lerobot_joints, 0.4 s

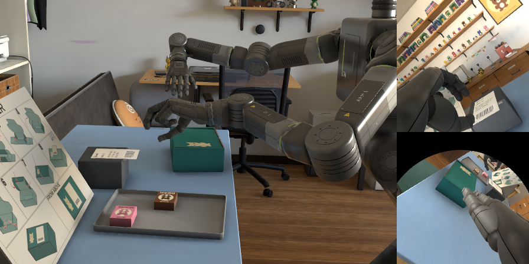R joints 72 31 -28 33 83 -109 -95, 559 -351 977, -1 16 -99, -8 98 16, 30, tips 56 103 74, 26 144 97, 5 153 102, -17 145 97, -40 123 85. L joints 46 41 -61 110 -20 -62 80, 594 147 1000, 72 3 -70, -70 -3 -72, 31, tips 15 -24 124, 24 -70 125, 6 -69 125, -10 -40 66, -22 -39 60. Torso joints 325. Base. Camera 456 1342 1341, 2 -96 -27, -100 -3 3
{"right_j1.pos": 71.5, "right_j2.pos": 30.7, "right_j3.pos": -27.8, "right_j4.pos": 33.0, "right_j5.pos": 82.6, "right_j6.pos": -108.9, "right_j7.pos": -95.3, "right_grip.pos": 31, "right_thumb_x.pos": 55.6, "right_thumb_y.pos": 103.5, "right_thumb_z.pos": 74.3, "right_index_x.pos": 26.5, "right_index_y.pos": 143.7, "right_index_z.pos": 96.9, "right_middle_x.pos": 4.5, "right_middle_y.pos": 153.5, "right_middle_z.pos": 102.0, "right_ring_x.pos": -17.3, "right_ring_y.pos": 144.9, "right_ring_z.pos": 97.4, "right_little_x.pos": -40.2, "right_little_y.pos": 122.6, "right_little_z.pos": 85.4, "left_j1.pos": 46.5, "left_j2.pos": 41.0, "left_j3.pos": -61.5, "left_j4.pos": 109.6, "left_j5.pos": -19.9, "left_j6.pos": -61.9, "left_j7.pos": 79.7, "left_grip.pos": 32, "left_thumb_x.pos": 14.7, "left_thumb_y.pos": -23.9, "left_thumb_z.pos": 124.4, "left_index_x.pos": 23.9, "left_index_y.pos": -69.8, "left_index_z.pos": 125.5, "left_middle_x.pos": 6.2, "left_middle_y.pos": -69.5, "left_middle_z.pos": 125.2, "left_ring_x.pos": -9.8, "left_ring_y.pos": -40.0, "left_ring_z.pos": 66.1, "left_little_x.pos": -21.7, "left_little_y.pos": -39.1, "left_little_z.pos": 59.6, "t1.pos": 325.4, "forward.pos": 0.0, "left.pos": 0.0, "turn_left.pos": 0.0}

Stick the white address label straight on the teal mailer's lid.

{"right_j1.pos": 71.6, "right_j2.pos": 30.7, "right_j3.pos": -27.8, "right_j4.pos": 33.0, "right_j5.pos": 82.6, "right_j6.pos": -108.9, "right_j7.pos": -95.3, "right_grip.pos": 31, "right_thumb_x.pos": 55.6, "right_thumb_y.pos": 103.4, "right_thumb_z.pos": 74.3, "right_index_x.pos": 26.4, "right_index_y.pos": 143.7, "right_index_z.pos": 96.9, "right_middle_x.pos": 4.6, "right_middle_y.pos": 153.3, "right_middle_z.pos": 101.9, "right_ring_x.pos": -18.0, "right_ring_y.pos": 144.4, "right_ring_z.pos": 97.3, "right_little_x.pos": -39.7, "right_little_y.pos": 122.9, "right_little_z.pos": 85.2, "left_j1.pos": 41.3, "left_j2.pos": 37.0, "left_j3.pos": -62.9, "left_j4.pos": 98.3, "left_j5.pos": -37.9, "left_j6.pos": -54.7, "left_j7.pos": 92.1, "left_grip.pos": 32, "left_thumb_x.pos": 14.7, "left_thumb_y.pos": -23.7, "left_thumb_z.pos": 124.4, "left_index_x.pos": 24.1, "left_index_y.pos": -69.5, "left_index_z.pos": 125.7, "left_middle_x.pos": 6.2, "left_middle_y.pos": -69.6, "left_middle_z.pos": 125.3, "left_ring_x.pos": -10.0, "left_ring_y.pos": -40.0, "left_ring_z.pos": 65.9, "left_little_x.pos": -21.5, "left_little_y.pos": -39.1, "left_little_z.pos": 59.7, "t1.pos": 324.8, "forward.pos": 0.0, "left.pos": 0.0, "turn_left.pos": 0.0}
